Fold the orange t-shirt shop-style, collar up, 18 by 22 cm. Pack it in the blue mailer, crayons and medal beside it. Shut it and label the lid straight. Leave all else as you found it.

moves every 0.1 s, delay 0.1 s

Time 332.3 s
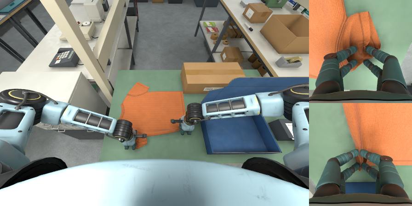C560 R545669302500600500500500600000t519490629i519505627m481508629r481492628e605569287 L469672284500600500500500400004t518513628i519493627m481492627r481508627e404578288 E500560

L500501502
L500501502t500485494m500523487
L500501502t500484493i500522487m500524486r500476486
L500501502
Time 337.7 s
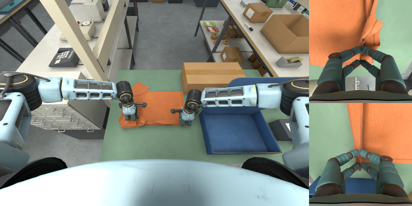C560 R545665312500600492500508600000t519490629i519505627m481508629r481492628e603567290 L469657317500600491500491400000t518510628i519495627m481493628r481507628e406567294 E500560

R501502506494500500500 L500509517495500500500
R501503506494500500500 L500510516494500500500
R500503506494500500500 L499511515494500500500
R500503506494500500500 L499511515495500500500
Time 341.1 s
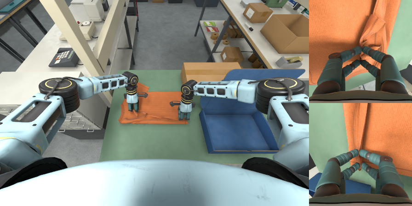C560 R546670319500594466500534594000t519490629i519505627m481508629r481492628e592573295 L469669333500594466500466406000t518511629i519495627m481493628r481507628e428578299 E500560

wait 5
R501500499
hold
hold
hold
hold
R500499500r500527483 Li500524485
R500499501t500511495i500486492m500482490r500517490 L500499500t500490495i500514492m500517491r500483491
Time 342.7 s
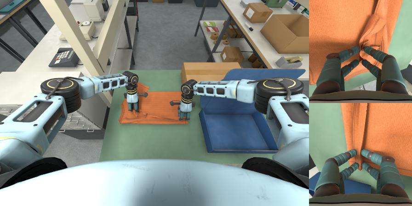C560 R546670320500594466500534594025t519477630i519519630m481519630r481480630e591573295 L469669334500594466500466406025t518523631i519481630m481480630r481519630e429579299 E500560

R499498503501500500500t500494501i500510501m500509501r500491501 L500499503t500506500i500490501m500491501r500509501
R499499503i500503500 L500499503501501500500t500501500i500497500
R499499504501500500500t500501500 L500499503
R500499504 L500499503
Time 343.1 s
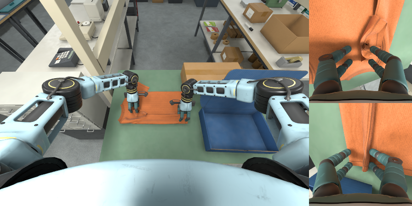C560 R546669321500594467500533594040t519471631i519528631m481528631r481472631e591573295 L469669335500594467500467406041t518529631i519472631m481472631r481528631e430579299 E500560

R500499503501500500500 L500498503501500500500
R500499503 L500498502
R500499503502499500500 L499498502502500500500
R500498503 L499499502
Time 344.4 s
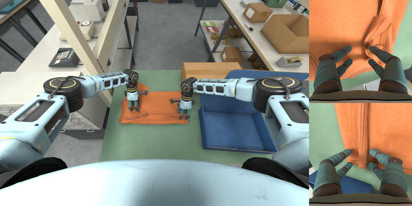C560 R546669324500596470500530596040t519472631i519528631m481528631r481472631e590572296 L469668338500595470500470405040t518528631i519472631m481472631r481528631e430578300 E500560

R498486514511500500500 L500487515511499500500
R498481512511500500500 L500482512511500500500
R498476509511500500500 L500477509511500499500
R498473506510500500500e511480499 L499474506511500499500
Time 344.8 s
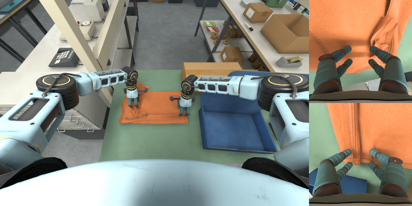C560 R545665329500598480500520598040t519472631i519528631m481528631r481472631e592569296 L469665342500598479501479402040t518528631i519472631m481472631r481528631e427575300 E500560

R498472505510500500500 L499473505510500499500e482480501
R498473504509500500500 L499473504510500500500
R498474504509500500500 L500474504509500500500
R498476504508500500500 L500476503508500500500
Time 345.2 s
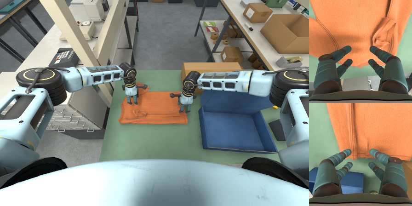C560 R545657331500600491500509600040t519472631i519528631m481528631r481472631e597563295 L469657345500600491500491400040t518528631i519472631m481472631r481528631e421569300 E500560

R498478503507500500500 L500479503507500500500
R499485502 L500485502505500500500
L500492500503500500500
hold
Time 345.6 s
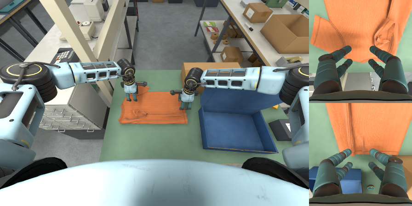C560 R544650333500600500500500600040t519472631i519528631m481528631r481472631e600559294 L469650347500600500500500400040t518528631i519472631m481472631r481528631e416564300 E500560

R500498500
hold
hold
L502501493t500494500i500505500m500505500r500495500
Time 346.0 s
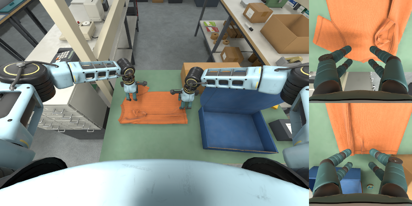C560 R544649333500600500500500600040t519472631i519528631m481528631r481472631e600559294 L469649347500600500500500400040t518528631i519472631m481472631r481528631e416564299 E500560

L505503487
L508505482t500494500i500505500m500505500r500495500
L510506479t500496500i500505500m500505500r500495500
L512507477t500493498i500509498m500509498r500491498
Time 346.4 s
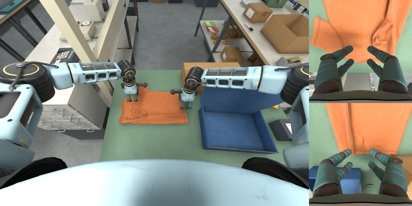C560 R544649333500600500500500600040t519472631i519528631m481528631r481472631e600559294 L470650344500600500500500400030t518523631i519476631m481476631r481524631e416564299 E500560

L512507475t500499500i500503500m500503500r500497500
L513507474
L513508474
L512511474
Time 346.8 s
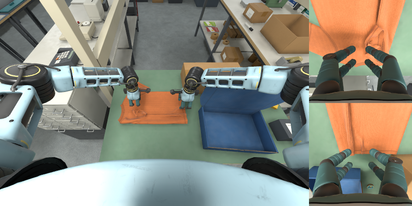C560 R544649333500600500500500600040t519472631i519528631m481528631r481472631e600559294 L474653336500600500500500400023t518520631i519481631m481481631r481519631e415565299 E500560

L511514474
L510516474
L510517475
L509517476
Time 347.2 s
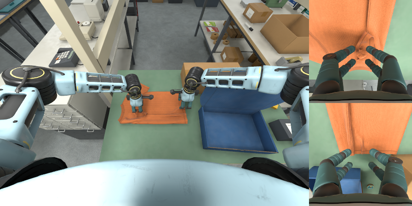C560 R544649333500600500500500600040t519472631i519528631m481528631r481472631e600559294 L478657328500600500500500400024t518520631i519480631m481480631r481520631e416568299 E500560

L508517477
L506519482
L503521488
L501522493
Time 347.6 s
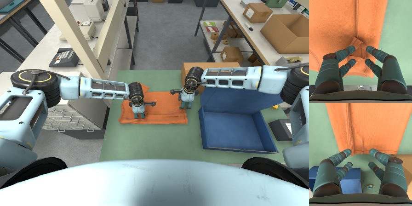C560 R544649333500600500500500600040t519472631i519528631m481528631r481472631e600559294 L480662322500600500500500400024t518520631i519480631m481480631r481520631e418570299 E500560

L500520496
L500514497
hold
hold
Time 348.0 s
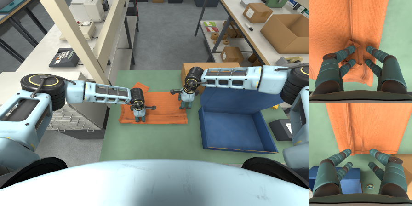C560 R544649333500600500500500600040t519472631i519528631m481528631r481472631e600559294 L481669320500600500500500400024t518520631i519480631m481480631r481520631e420574298 E500560

hold
hold
Lt500494500i500505500m500505500r500495500
L499500500
L499500501t500494500m500505500r500495500
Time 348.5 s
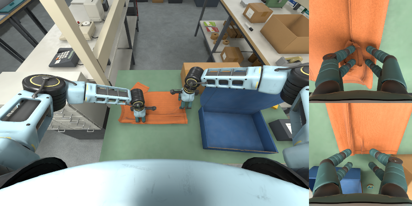C560 R544649333500600500500500600040t519472631i519528631m481528631r481472631e600559294 L481670320500600500500500400020t518518631i519482631m481482631r481518631e420574298 E500560

L500501501t500494500i500505500m500505500r500495500
L500500501t500494500i500505500m500505500r500495500
L500500501t500494500i500505500m500505500r500495500
L500500502t500494500i500505500m500505500r500495500
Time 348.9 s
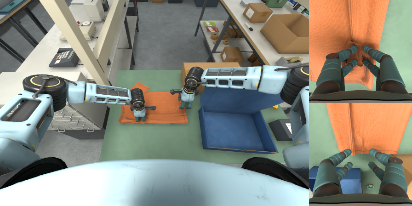C560 R544649333500600500500500600040t519472631i519528631m481528631r481472631e600559294 L481670321500600500500500400007t518511632i519488631m481488631r481512631e420574298 E500560

Lt500494500i500505500m500505500r500495500
L499500501t500494499i500505500m500505500r500495500
L499500500t500493499i500506500m500505500r500495500
Li500507499m500506500r500494500
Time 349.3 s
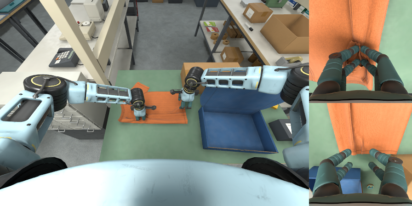C560 R544649333500600500500500600040t519472631i519528631m481528631r481472631e599559294 L481670322500600500500500400000t518506632i519490632m481492631r481508631e420574298 E500560

Lt500497499i500503499m500507499r500493499
Lt500495498i500506498m500504498r500496498
Lt501486493i500520491m500517491r500482491
Lt501478487i500532481m500529481r500470481
Lt500472482i500539472m500537473r500463472
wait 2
Lr500466474
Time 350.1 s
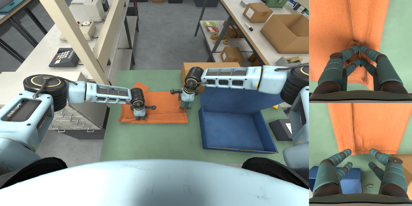C560 R544649333500600500500500600040t519472631i519528631m481528631r481472631e599559294 L481670322500600500500500400000t518505633i519490633m481495631r481505631e420574298 E500560

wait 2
L500496501
L500492504499500500500
L500489506
L500488508
L500489511499500500500
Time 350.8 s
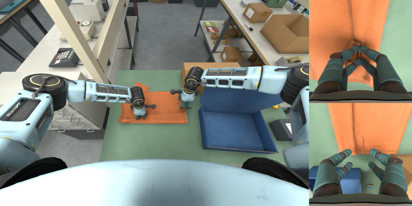C560 R544649333500600500500500600040t519472631i519528631m481528631r481472631e600559294 L481668323500600500500500400000t518505633i519490633m481495631r481505631e420574298 E500560

L500492514498500500500
L500493517
L500495518497500500500
L500495519497501500500
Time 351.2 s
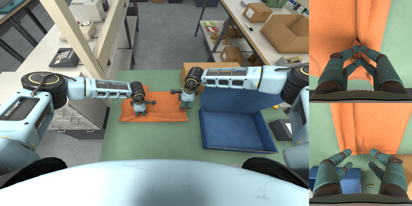C560 R544649333500600500500500600040t519472631i519528631m481528631r481472631e600559294 L481665328500600498500498400000t518505633i519490633m481495631r481505631e422572299 E500560

L500497518497501500500
L499499518497500500500
L500502517497500500500
L500504517497500500500
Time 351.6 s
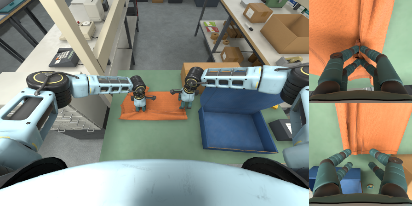C560 R544649333500600500500500600040t519472631i519528631m481528631r481472631e600559294 L481665334500600493500493400000t518505633i519490633m481495631r481505631e425573300 E500560

L500505516498500500500
L499505514498500500500
L499505512498500500500
L499503508
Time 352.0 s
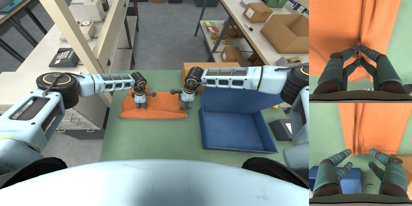C560 R544649333500600500500500600040t519472631i519528631m481528631r481472631e599559294 L481666339500600490500490400000t518505633i519490633m481495631r481505631e430575301 E500560

hold
hold
L499499500500500500500
hold
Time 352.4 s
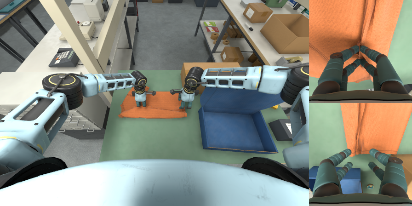C560 R544649333500600500500500600040t519472631i519528631m481528631r481472631e599559294 L481667341500599489500489401000t518505633i519490633m481495631r481505631e431576301 E500560

L500499499
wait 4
L499500499
hold
hold
L500496495501500500500
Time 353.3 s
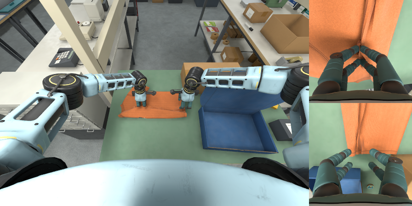C560 R544649333500600500500500600040t519472631i519528631m481528631r481472631e600559294 L481667341500599489500489401000t518505633i519490633m481495631r481505631e431576301 E500560

L500493491
L499490488502500500500
L499488486503500500500
L499487485503499500500
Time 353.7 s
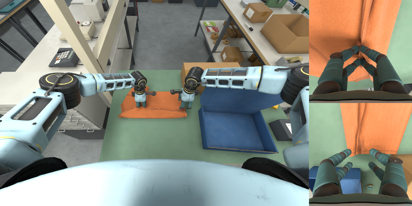C560 R544649333500600500500500600040t519472631i519528631m481528631r481472631e599559294 L481665339500600491500491400000t518505633i519490633m481495631r481505631e428574301 E500560

L499487484503499500500e487488501
L499487483
L500488481502500500500
L499490479502500500500
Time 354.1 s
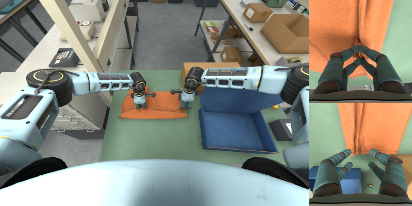C560 R544649333500600500500500600040t519472631i519528631m481528631r481472631e600559294 L481662335500600494500494400000t518505633i519490633m481495631r481505631e424571301 E500560

L500491478503500500500
L499492477503500500500
L500493476503500500500
L499494476502500500500
